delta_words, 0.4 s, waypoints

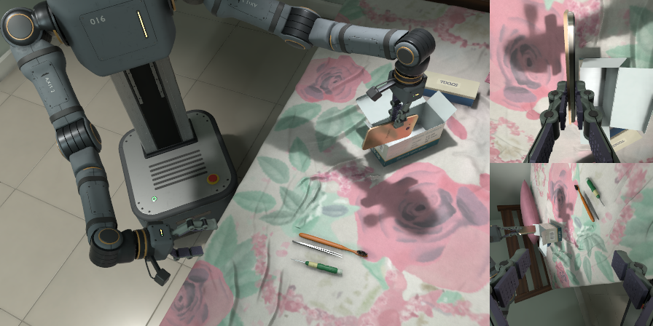R -190 976 479, 84 47 27, -44 88 -15, 100. L 286 955 776, -2 100 -4, -40 3 92, 9. Camera 1204, -9 82 57, 99 11 0

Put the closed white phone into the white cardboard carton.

R right 0 tipaway 0 close 1 L right 80 down 25 away 119 tipaway 6 cw 1 tipright 8 close 9
